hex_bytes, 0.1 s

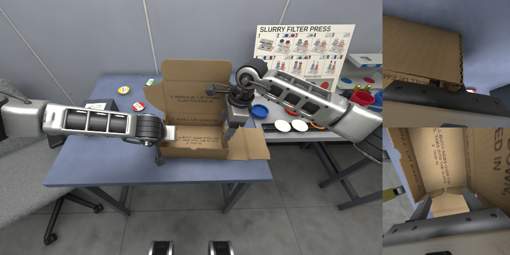R 117 434 344, -14 99 -1, 0 1 100, 74. L -99 496 349, 4 87 49, -100 2 5, 22. Base. Head 0 52. Camera 519, 0 78 62, 100 0 0

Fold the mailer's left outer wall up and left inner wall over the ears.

8058008018008008005287EC8007D9800800800CD1800800800800800
